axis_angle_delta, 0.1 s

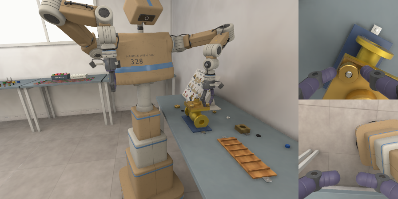R 326 -247 316, 0 0 -100, -97 23 0, 18, tips 0 -18 131, 0 17 131. L 332 292 156, -1 0 -100, 24 -97 0, 32, tips 0 24 146, 0 -24 146. Base. Camera 1005 -331 504, -88 33 -34, 36 93 -5

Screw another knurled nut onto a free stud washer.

right position: 0.0 0.0 0.0; thumb: 0.0 -0.1 0.0; index: 0.0 0.0 0.0
left position: 0.0 0.1 0.2; gripper: 3.2; thumb: 0.0 0.0 0.0; index: 0.0 0.0 0.0
base: 0.0 0.0 0.0
